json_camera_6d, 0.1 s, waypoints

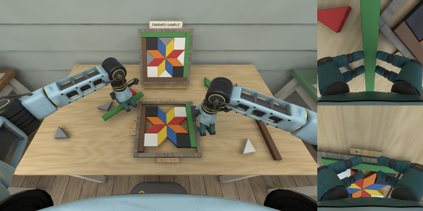R 178 84 575, -1 57 82, 15 82 -56, 26, tips 19 -22 109, 19 21 109, -19 21 109, -19 -21 109. L -158 0 647, 0 57 82, 66 62 -42, 18, tips 19 17 108, 19 -17 108, -19 -17 109, -19 17 108. Base. Head 0 55. Camera 567, 0 -57 -82
{"right": {"position": [0.178, 0.084, 0.575], "rotation": [0.989, -0.114, 0.092, 0.146, 0.816, -0.559], "gripper": 0.026, "thumb": [0.019, -0.022, 0.109], "index": [0.019, 0.021, 0.109], "middle": [-0.019, 0.021, 0.109], "ring": [-0.019, -0.021, 0.109]}, "left": {"position": [-0.158, 0.000, 0.647], "rotation": [0.748, -0.543, 0.381, 0.664, 0.617, -0.423], "gripper": 0.018, "thumb": [0.019, 0.017, 0.108], "index": [0.019, -0.017, 0.108], "middle": [-0.019, -0.017, 0.109], "ring": [-0.019, 0.017, 0.108]}, "base": [0.000, 0.000, 0.000], "head": [0.000, 0.960]}

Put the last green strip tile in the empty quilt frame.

{"right": {"position": [0.268, 0.093, 0.570], "rotation": [0.942, 0.276, -0.190, -0.335, 0.772, -0.539], "gripper": 0.026, "thumb": [0.019, -0.022, 0.109], "index": [0.019, 0.021, 0.108], "middle": [-0.019, 0.021, 0.109], "ring": [-0.019, -0.021, 0.109]}, "left": {"position": [-0.068, 0.000, 0.647], "rotation": [0.936, -0.291, 0.197, 0.351, 0.768, -0.535], "gripper": 0.003, "thumb": [0.019, 0.012, 0.106], "index": [0.019, -0.009, 0.104], "middle": [-0.019, -0.009, 0.104], "ring": [-0.019, 0.009, 0.104]}, "base": [0.000, 0.000, 0.000], "head": [0.004, 0.959]}
